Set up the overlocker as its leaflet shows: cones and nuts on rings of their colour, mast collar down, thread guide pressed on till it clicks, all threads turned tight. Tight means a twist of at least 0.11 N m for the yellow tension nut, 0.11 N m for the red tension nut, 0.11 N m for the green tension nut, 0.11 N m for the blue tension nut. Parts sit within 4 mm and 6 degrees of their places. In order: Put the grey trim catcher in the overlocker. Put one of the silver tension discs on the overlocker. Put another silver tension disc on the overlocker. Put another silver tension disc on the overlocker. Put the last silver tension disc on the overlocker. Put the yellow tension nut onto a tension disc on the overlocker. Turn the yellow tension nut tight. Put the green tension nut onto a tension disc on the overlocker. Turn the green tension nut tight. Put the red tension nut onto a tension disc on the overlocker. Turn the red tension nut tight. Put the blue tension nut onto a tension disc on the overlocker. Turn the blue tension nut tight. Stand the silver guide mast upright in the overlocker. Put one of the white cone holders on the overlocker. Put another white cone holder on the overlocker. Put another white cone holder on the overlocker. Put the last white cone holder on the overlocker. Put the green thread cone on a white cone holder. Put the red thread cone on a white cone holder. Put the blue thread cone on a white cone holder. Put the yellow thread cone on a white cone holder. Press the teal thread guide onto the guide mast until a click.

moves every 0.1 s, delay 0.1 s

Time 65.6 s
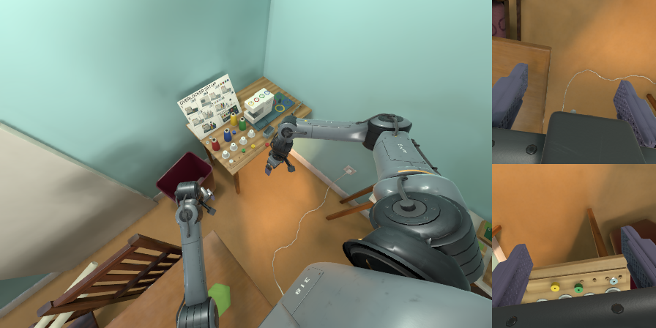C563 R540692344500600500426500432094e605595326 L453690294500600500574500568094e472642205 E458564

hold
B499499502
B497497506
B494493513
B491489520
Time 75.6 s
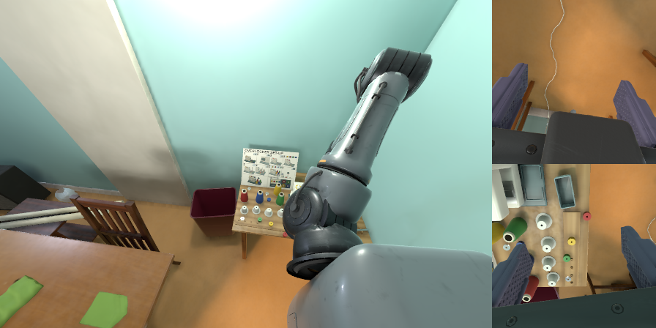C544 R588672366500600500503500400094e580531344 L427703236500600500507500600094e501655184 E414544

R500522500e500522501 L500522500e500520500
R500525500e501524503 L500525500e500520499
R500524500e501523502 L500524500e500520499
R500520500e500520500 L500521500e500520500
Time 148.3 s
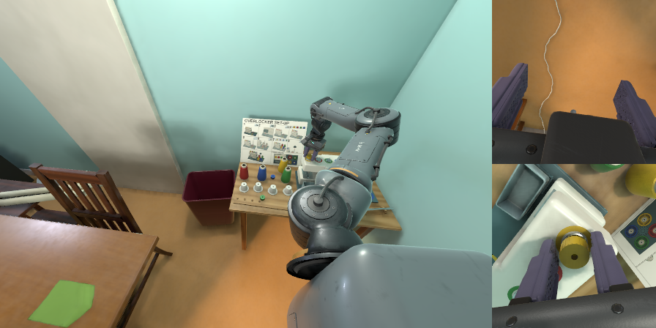C544 R589651422500600500418500557036e593560352 L426700237500600500507500600094e500651186 E414544

R500500500500447500500
R500500500500447500500
R500500500500446500500
R500500501500446501500
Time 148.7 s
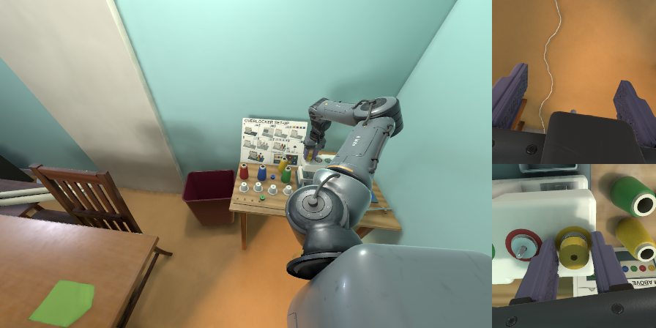C544 R589652422500600500402500479036e590553352 L426700237500600500507500600094e500651186 E414544

R500500500500447500500
R500500500501447500500
R500500500500447500500
R500500500500447500500
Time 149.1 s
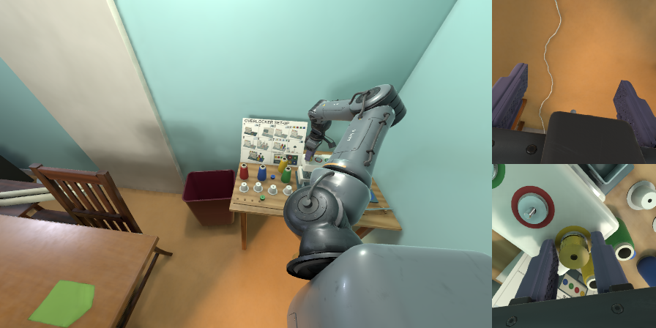C544 R589652422500600500448500414036e585546353 L426700237500600500507500600094e500651186 E414544

R499500500500447500500
R500499500500447500500
R500499500500447500500
R500500500500446500500
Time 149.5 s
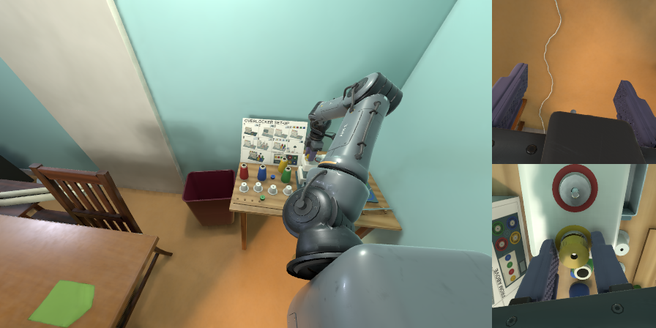C544 R589651422500600500528500404036e579540355 L426699238500600500507500600094e500651186 E414544

R500500500500447500500
R500500500500447500500
R501500500501447500500
R500500500500447501500
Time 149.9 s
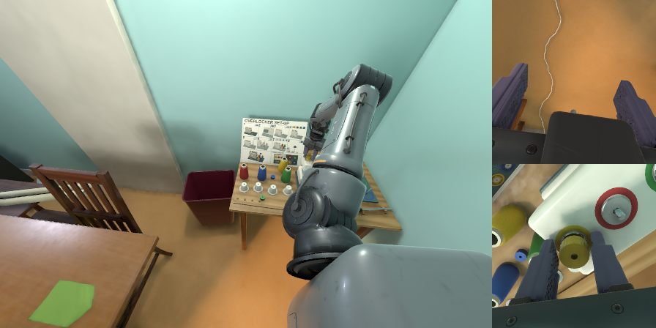C544 R589652422500600500589500455036e572536357 L426699238500600500507500600094e500651186 E414544

R500500500500447500500
R500500500500447500500
R500500500500447500500
R500500500500447500500
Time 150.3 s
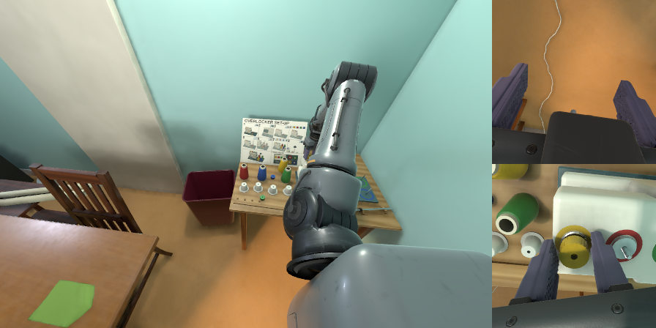C544 R589652422500600500594500534036e564535360 L426699237500600500507500600094e500651186 E414544

R500500500500447500500
R500500500500447501500
R501500500500447501500
R500500500500446500500
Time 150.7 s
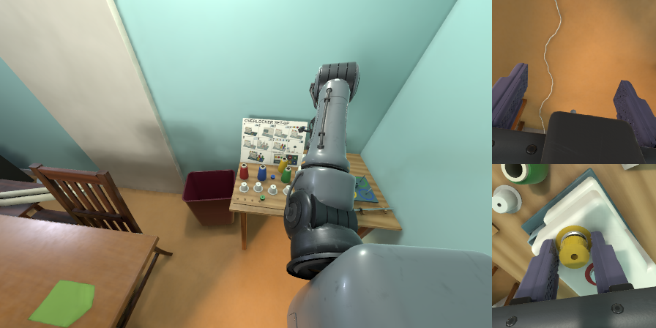C544 R589652422500600500539500592036e557536363 L426699238500600500507500600094e500651186 E414544

R500500500500450500500
R500500500500470500500
R500500500500490500500
hold
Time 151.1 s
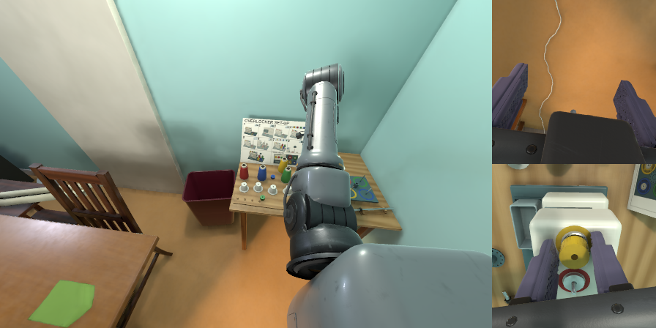C544 R589652422500600500491500600036e553538365 L426699237500600500507500600094e500651186 E414544

R500500500500501500464
hold
hold
hold
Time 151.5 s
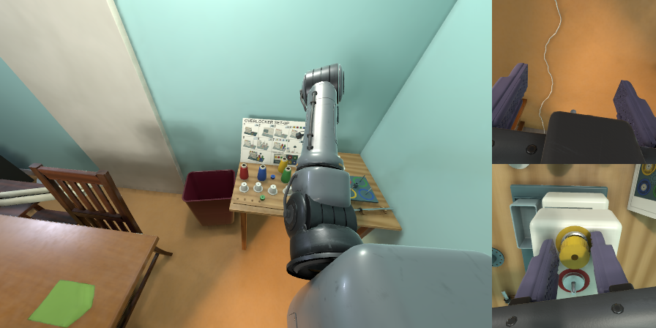C544 R589652422500600500492500600027e553538365 L426699238500600500507500600094e500651186 E414544

hold
hold
R500500500500504500500
R500500500500523500500
R500500500500543500500
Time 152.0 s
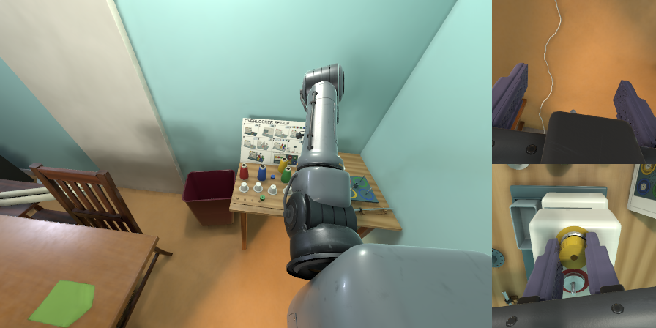C544 R589652422500600500499500600026e554537365 L426699238500600500507500600094e500651186 E414544

R500500500500552500500
R500500500500554500500
R500500500500554500500
R500500500500554500500
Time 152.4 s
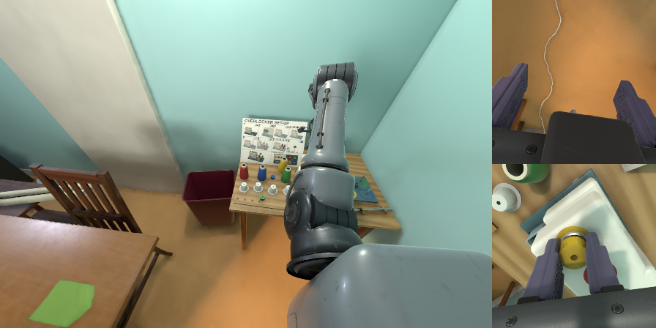C544 R589652422500600500571500571026e561535362 L426699238500600500507500600094e500651186 E414544

R500500499500553500500
R500500499500553500500
R500500499500554500500
R500500499500554500500
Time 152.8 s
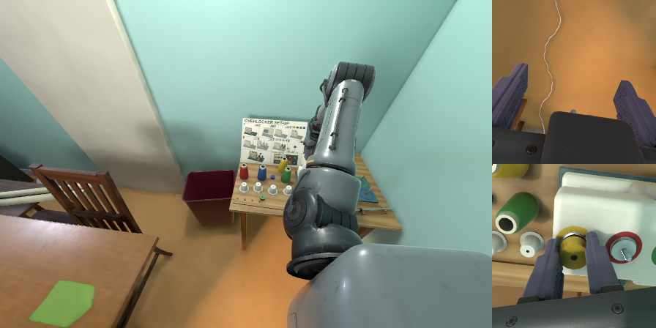C544 R589652422500600500600500496026e568536359 L426699238500600500507500600094e500651186 E414544

R500500499500554500500
R500499500500554500500
R500499500500553500500
R500499500500553500500
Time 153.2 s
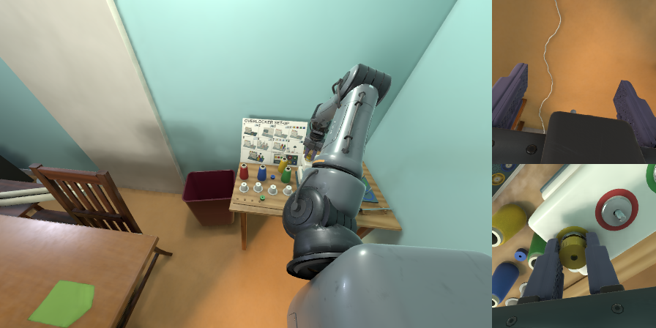C544 R589652422500600500565500424026e576538356 L426699237500600500507500600094e500651186 E414544

R500499500500554500500
R499499500500554500500
R499499500500554500500
R500499500500554500500
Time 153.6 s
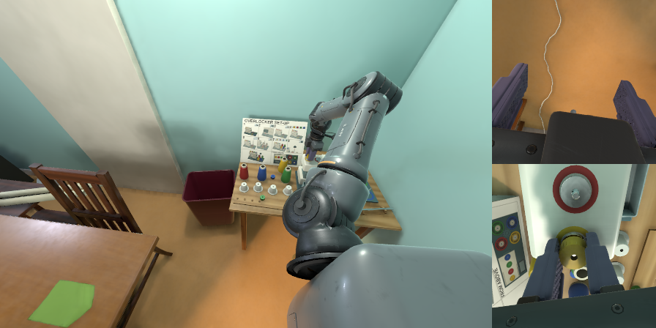C544 R589652422500600500487500401026e583543354 L426699237500600500507500600094e500651186 E414544

R500499500500553500500
R500499500500553500500
R499499500500554500500
R500499500500554500500
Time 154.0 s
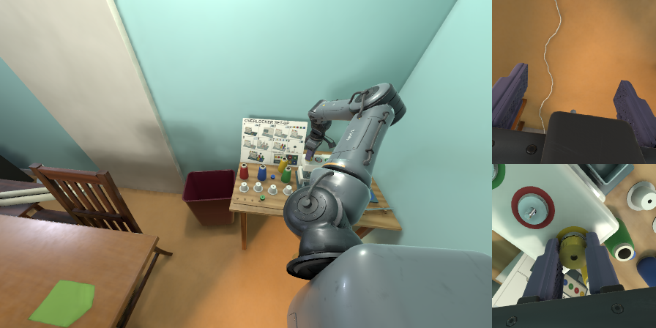C544 R589652422500600500419500442026e588550353 L426699237500600500507500600094e500651186 E414544

R500499500500554500500
R500499500500554500500
R500499500500554500500
R500499500500554500500
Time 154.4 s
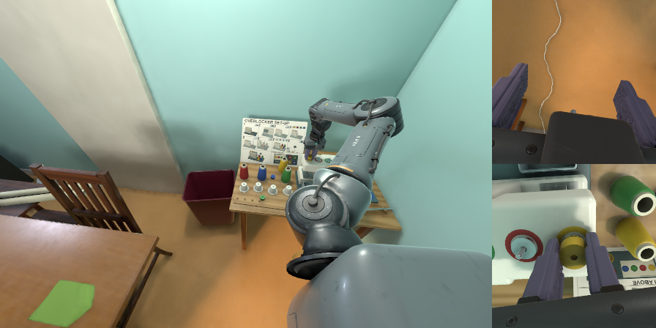C544 R589652422500600500402500521026e592557352 L426699238500600500507500600094e500651186 E414544

R500499500500553500500
R500499500500550500510
R500499500500531500500
R500499500500510500500
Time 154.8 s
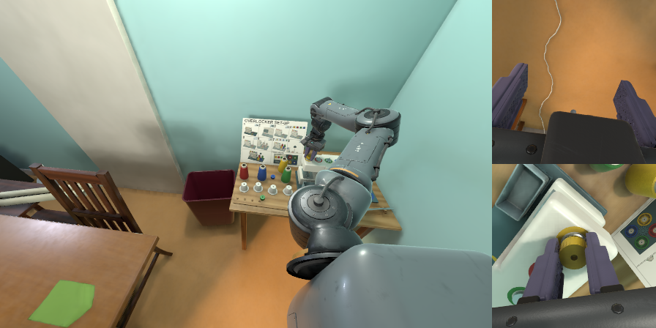C544 R589652422500600500443500582026e594563351 L426699238500600500507500600094e500651186 E414544

R500499500500501500500
hold
hold
hold
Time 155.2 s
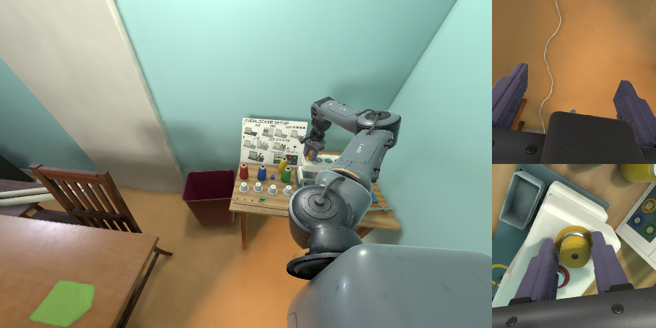C544 R589652422500600500446500584036e594563351 L426700238500600500507500600094e500651186 E414544

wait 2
R500500500500478500500
R500500500500457500500
R500500500500450500500
R500500500500449500500
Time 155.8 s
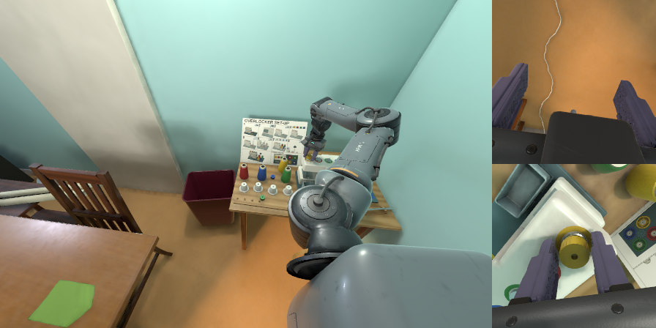C544 R589652422500600500416500555036e592559352 L426700238500600500507500600094e500651186 E414544

R500500500500449500500
R500500500500449500500
R500500500500450500500
R500499500500450500500
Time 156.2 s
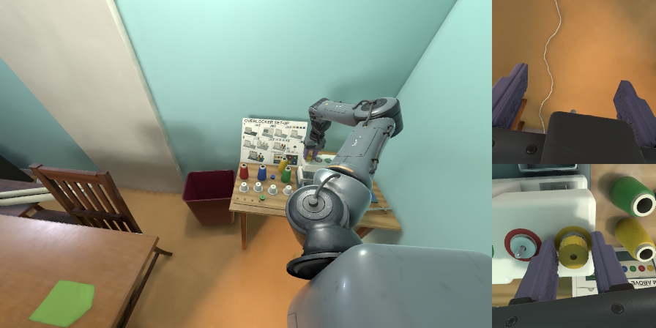C544 R589652422500600500402500480036e589552352 L426699238500600500507500600094e500651186 E414544

R500499500500449500500
R500500500500449500500
R500500500500449500500
R500500500500449500500
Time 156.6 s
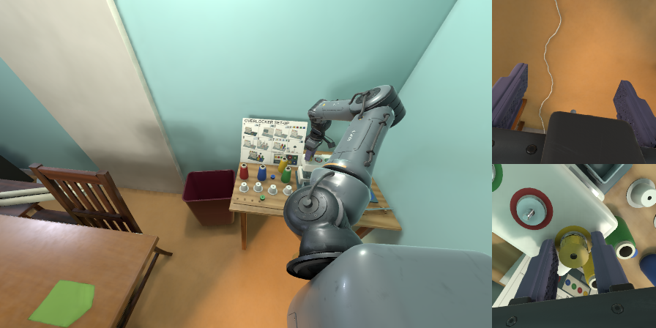C544 R589652422500600500445500417036e585546354 L426700238500600500507500600094e500651186 E414544

R500500500500450500500
R500500500500450500500
R500500500500449500500
R500500500500449501500
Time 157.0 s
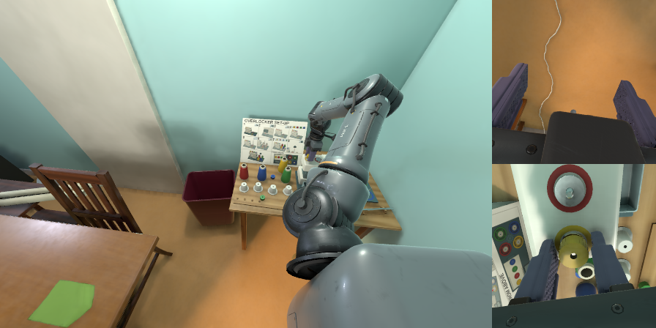C544 R589652422500600500519500402036e579540355 L426699238500600500507500600094e500651186 E414544

R500500500500450501500
R500500500501450500500
R500500500501449500500
R500499500500449500500
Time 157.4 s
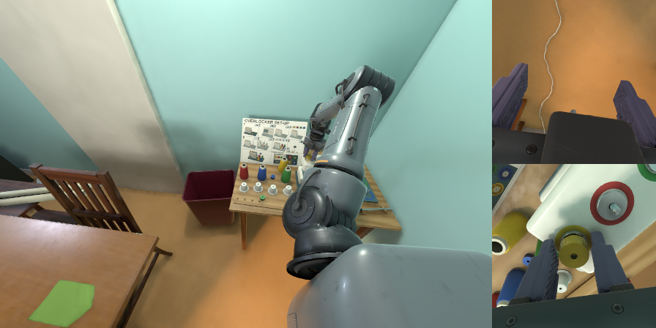C544 R589652422500600500583500444036e573537357 L426699238500600500507500600094e500651186 E414544

R500500500500450500500
R500500500500450500500
R501500500500449500500
R500500500500449500500
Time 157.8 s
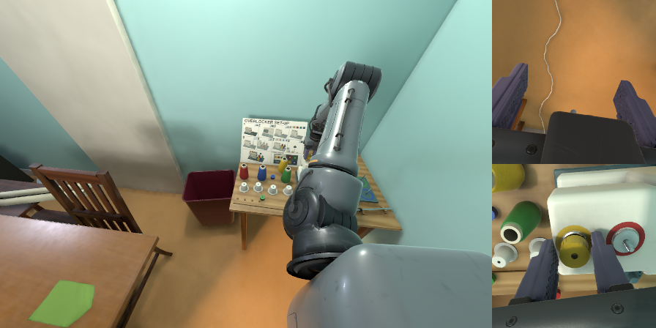C544 R589652422500600500598500518036e565535360 L426699237500600500507500600094e500651186 E414544

R500500500500450500500
R500500500500450501500
R500500501500450501500
R500500500500453500500
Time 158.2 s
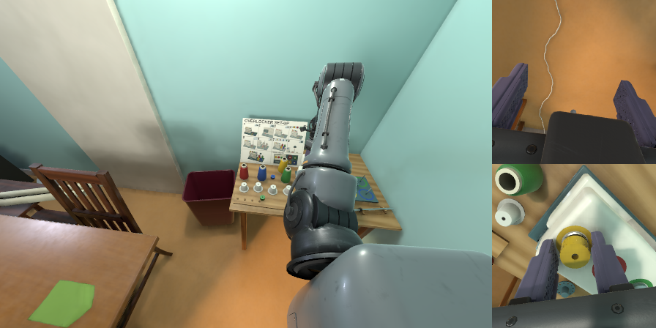C544 R589652422500600500557500582036e558536363 L426699237500600500507500600094e500651186 E414544

R500500500500471500500
hold
R500500500500499500500
R500500500500500500463
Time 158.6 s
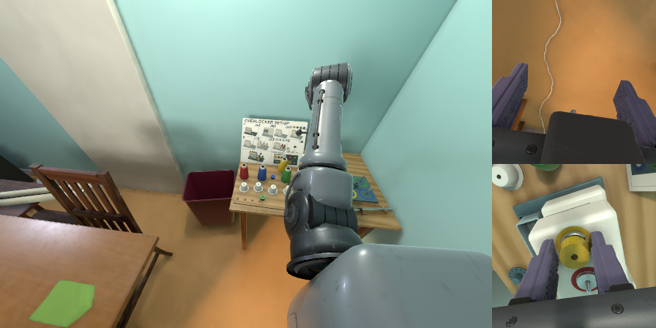C544 R589652422500600500525500597036e556537364 L426699237500600500507500600094e500651186 E414544

hold
hold
hold
hold
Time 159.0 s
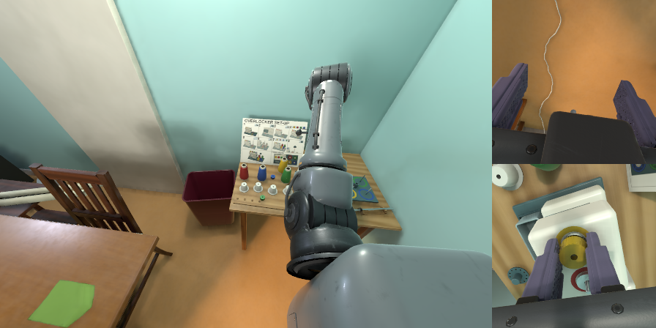C544 R589652422500600500525500597026e556537364 L426699238500600500507500600094e500651186 E414544

hold
R500499500500504500500
R500499500500523500500
R500499500500542500500
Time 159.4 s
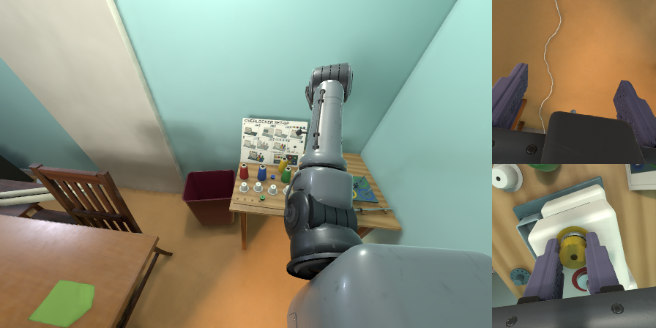C544 R589652422500600500539500592026e557536363 L426699237500600500507500600094e500651186 E414544

R500499500500551500500
R500499500500552500500
R500499500500552500500
R500499499500552500500
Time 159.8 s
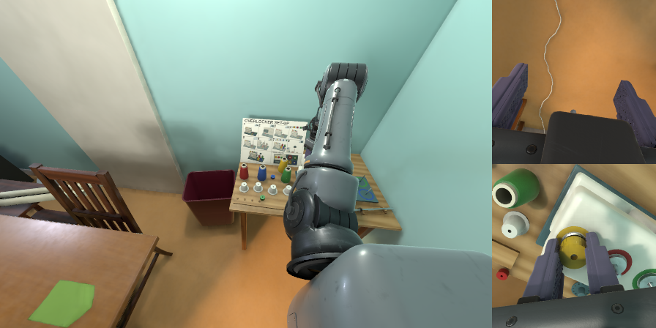C544 R589652422500600500593500537026e564535360 L426699237500600500507500600094e500651186 E414544

R500499499500552500500
R500499499500553500500
R500499499500553500500
R500499499500552500500
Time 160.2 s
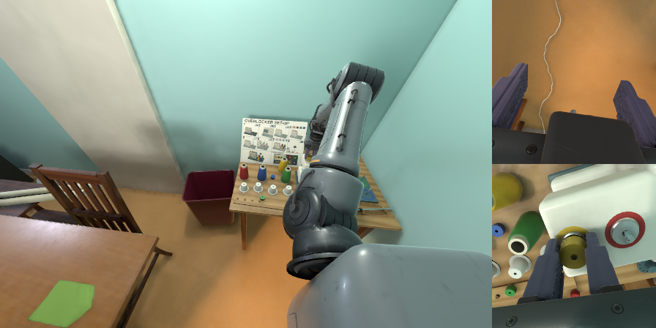C544 R589652422500600500591500459026e572536358 L426699238500600500507500600094e500651186 E414544

R500499499500552500500
R500499500500552500500
R500499500500552500500
R500499500500552500500
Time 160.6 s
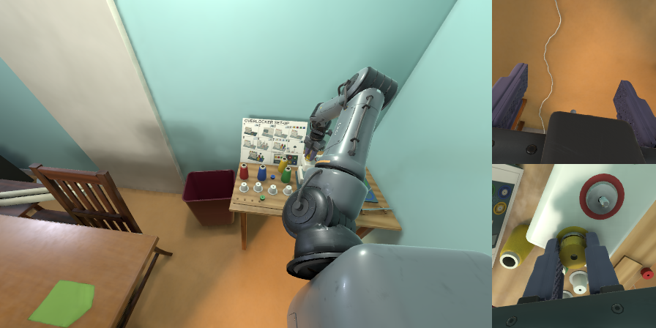C544 R589652422500600500534500406026e578540355 L426699237500600500507500600094e500651186 E414544

R499499500500553500500
R499499500500552500500
R499499500500552500500
R500499500500549500500
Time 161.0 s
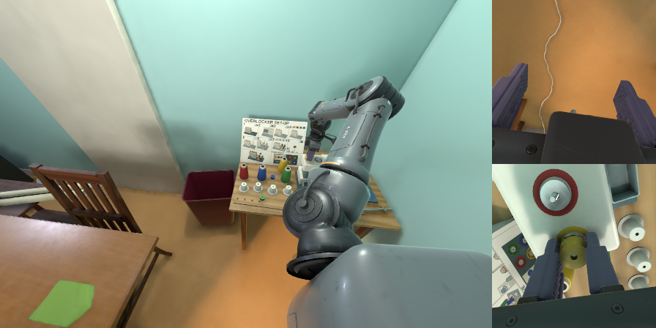C544 R589652422500600500456500410026e584545354 L426699238500600500507500600094e500651186 E414544

R500499500500531500500
R500499499500511500500
hold
hold
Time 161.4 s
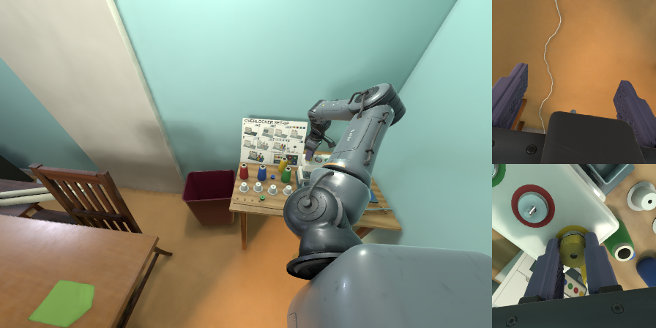C544 R589652422500600500433500426025e586547353 L426699238500600500507500600094e500651186 E414544

R500499499500500500511
hold
hold
hold
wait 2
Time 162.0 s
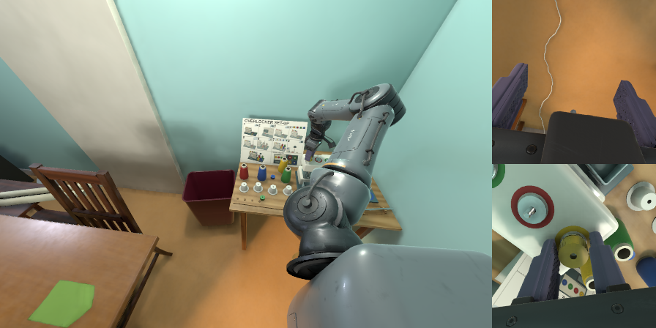C544 R589651422500600500433500426036e586547353 L426699237500600500507500600094e500651186 E414544

R500498501500499500503
R500488500
R496478498500498500500
R482478490500491500500
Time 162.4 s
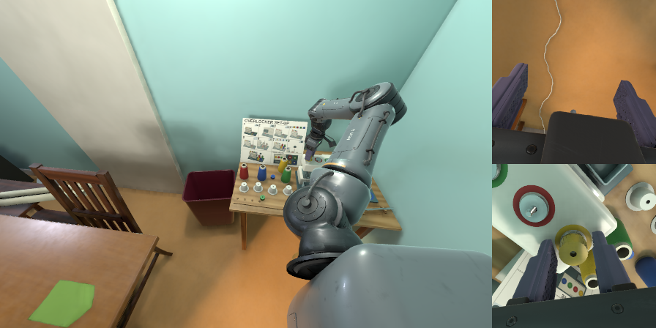C544 R589648422500600500434500425039e586544352 L426700237500600500507500600094e500651186 E414544

R467486481500485500500
R461497477500482500500
R462506478500482501500
R465513480499482501500
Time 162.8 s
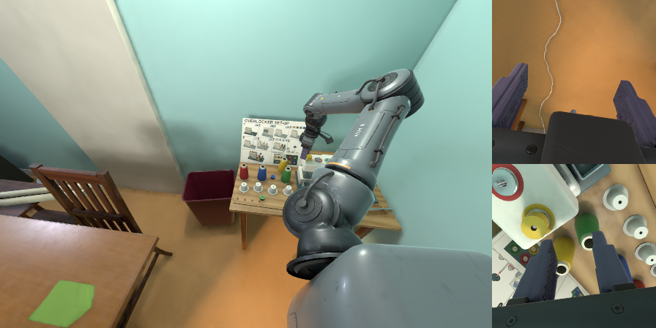C544 R575644414501600500452501412039e587537347 L426700237500600500507500600094e500651186 E414544

R467517481500482500500
R468519482500481500500
R470520483500481500500
R472521484500482500500
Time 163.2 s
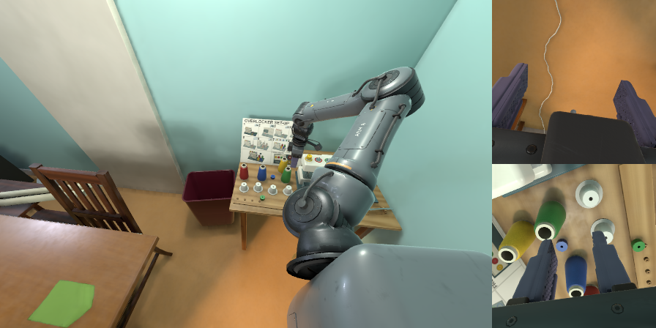C544 R561651405500600500479500402039e585538349 L426699237500600500507500600094e500651186 E414544

R472522484500482500500
R473523484500482500500
R473523484500482500500
R472524483499482500500
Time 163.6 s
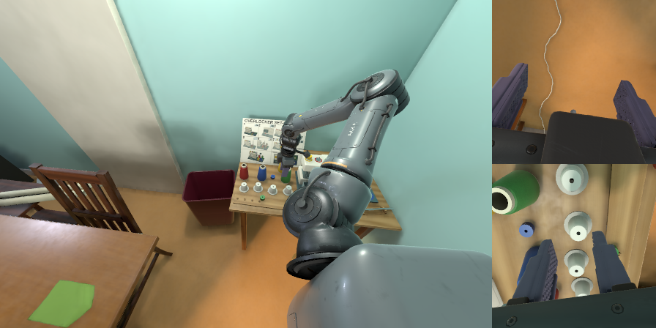C544 R548661398500600501507500400039e581541354 L426699238500600500507500600094e500651186 E414544

R471525484500482500500
R471526483500482501500
R471527483500482501500e484519516
R470528483500482500500
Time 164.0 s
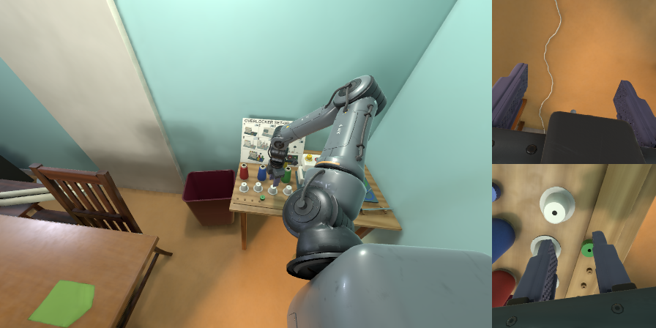C544 R536673391500600500534500406039e574547361 L426699238500600500507500600094e500651186 E414544

R472529484500484500500
R481526489500489500500
R490520495500494500500
R497511498500497500500
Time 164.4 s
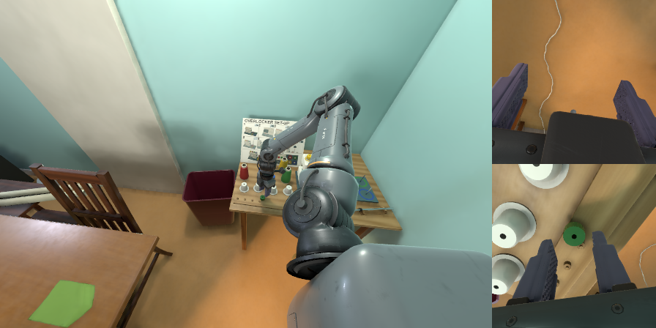C544 R525684385500600500553500415039e565555367 L426699237500600500507500600094e500651186 E414544

hold
hold
hold
R500507500
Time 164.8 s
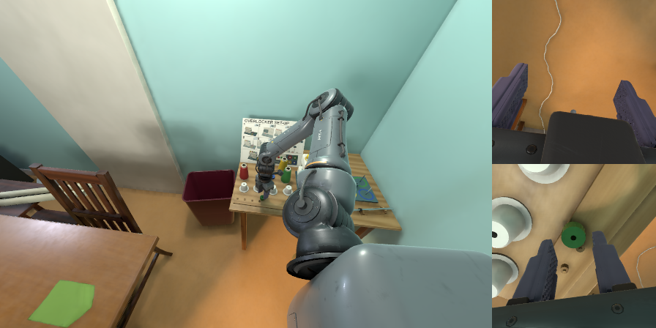C544 R525686385500600500554500416039e565555368 L426700237500600500507500600094e500651186 E414544

R500514500
R499518500
R500517500
R500514500
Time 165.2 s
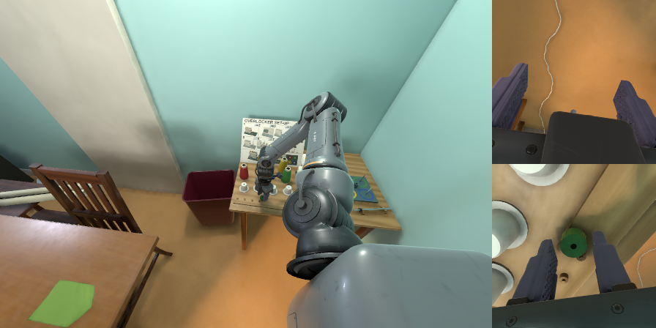C544 R525693385500600500554500416039e561559370 L426700237500600500507500600094e500651186 E414544

R501509500
R500504500
R500502500
hold
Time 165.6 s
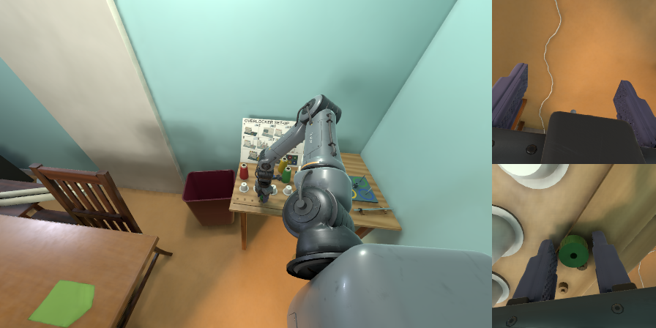C544 R525696385500600500554500416039e559561371 L426700238500600500507500600094e500651186 E414544

R500500500500500500461
hold
hold
hold
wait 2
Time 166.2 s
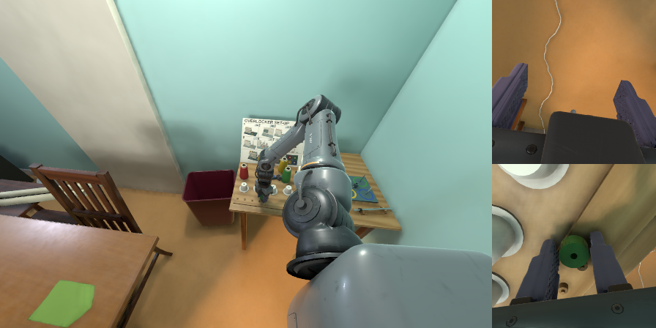C544 R525696385500600500554500416025e559561371 L426700237500600500507500600094e500651186 E414544

hold
hold
R500487500
R501473500500499500500
R506462502500497500500e524478487
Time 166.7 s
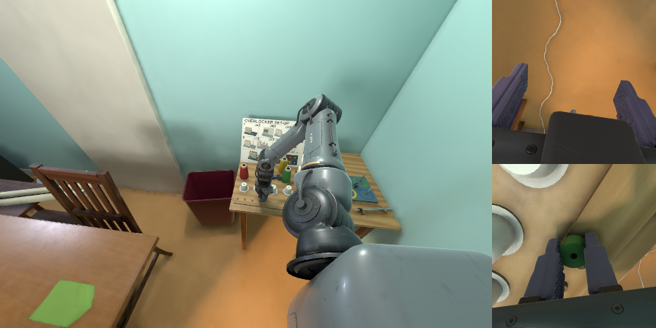C544 R525692385500600500554500416025e563557369 L426699237500600500507500600094e500651186 E414544

R510455504500494500500e527474483
R518454507500492500500e525470480
R526458510500492500500e523469478
R533463512500492500500e521472477
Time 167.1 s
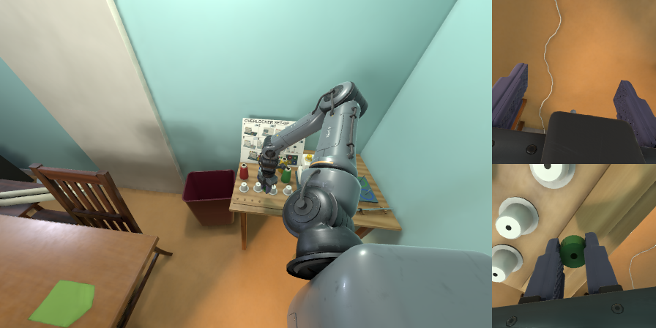C544 R531673387500600500562500422025e574544360 L426700238500600500507500600094e500651186 E414544

R537468514499491500500
R542474515499490500500
R544477516500490500500
R545479517500491500500
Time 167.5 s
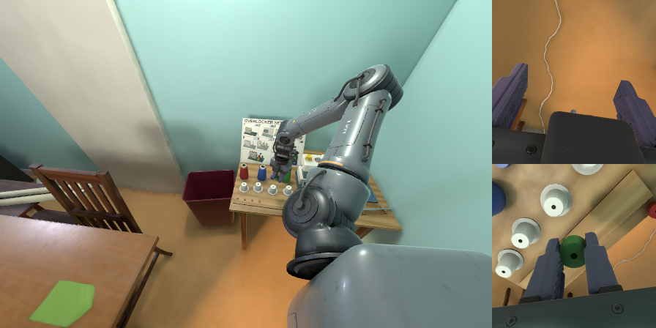C544 R548660393500600500573500431025e580534351 L426700238500600500507500600094e500651186 E414544

R546481517500491500500
R546481517500490500500
R546481517500490500500
R546482518501490500500
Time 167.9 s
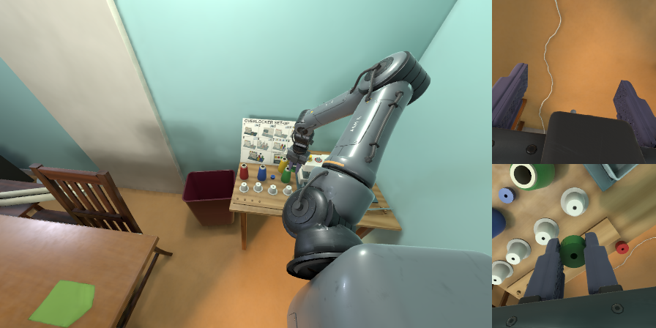C544 R568651401500600500582500443025e582528346 L426700237500600500507500600094e500651186 E414544

R547484518501490499500
R547486517500491499500
R547488518500491500500
R548492518500491500500
